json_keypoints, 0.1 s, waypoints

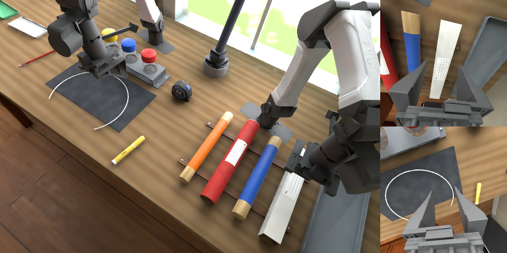R 360 -119 124, -4 20 -98, -9 98 20, 49. L 180 472 100, -1 1 -100, -19 98 1, 71. Camera 620 388 646, -44 -34 -83, -69 71 8
{"right": {"points": [365.1, -143.2, 241.3, 362.7, -153.0, 116.8, 356.7, -85.7, 130.8]}, "left": {"points": [181.0, 471.4, 219.8, 171.4, 517.0, 100.2, 188.4, 427.6, 99.4]}}

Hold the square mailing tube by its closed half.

{"right": {"points": [352.2, -80.3, 243.2, 351.6, -79.4, 118.3, 343.3, -13.6, 138.0]}, "left": {"points": [182.0, 472.8, 219.3, 172.7, 518.1, 99.6, 189.2, 428.6, 99.0]}}
